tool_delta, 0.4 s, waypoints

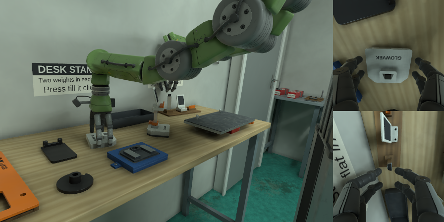R 16 174 1215, 0 100 0, 63 0 -78, 28, tips 18 -22 146, 18 22 147, -18 22 147, -18 -22 147. L -215 292 754, 0 100 0, -46 0 89, 118, tips 18 67 146, 18 -66 147, -18 -66 147, -18 66 147. Base. Camera 318, 2 24 97, 100 -7 0

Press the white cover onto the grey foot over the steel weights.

R500500500500500500499t500500500i500500500m500500500r500500500 L500500509500500500499t500500500i500500500m500500500r500500500 B500500500
